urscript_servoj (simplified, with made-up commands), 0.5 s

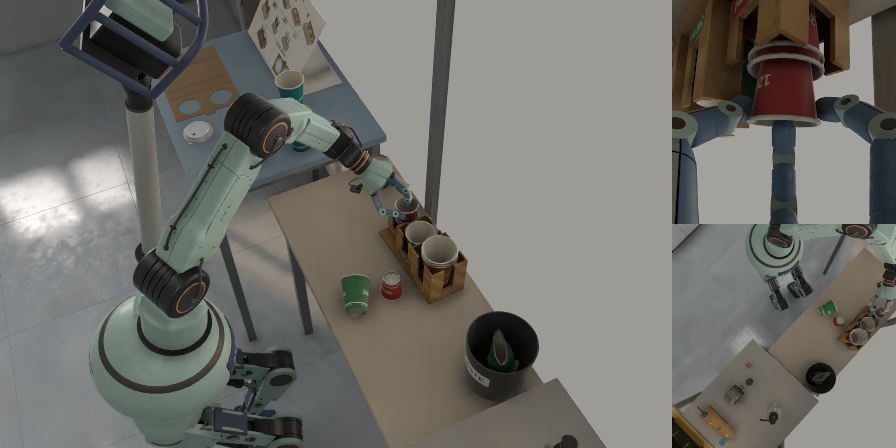R joints -41 33 100 -80 57 69, 523 231 123, 66 -43 -62, 72 59 36, 34, tips 0 -35 147, 29 18 146, 5 -3 135. Torso joints 148. Base. Camera 249 -868 1437, 5 63 -77, 99 -15 -6
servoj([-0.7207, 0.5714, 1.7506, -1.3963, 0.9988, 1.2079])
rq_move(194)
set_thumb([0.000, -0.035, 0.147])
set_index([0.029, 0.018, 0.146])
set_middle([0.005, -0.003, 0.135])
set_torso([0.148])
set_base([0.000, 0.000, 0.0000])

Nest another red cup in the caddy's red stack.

servoj([-0.7164, 0.5974, 1.7511, -1.4168, 0.9894, 1.2392])
rq_move(220)
set_thumb([0.000, -0.030, 0.146])
set_index([0.024, 0.011, 0.144])
set_middle([0.005, -0.002, 0.135])
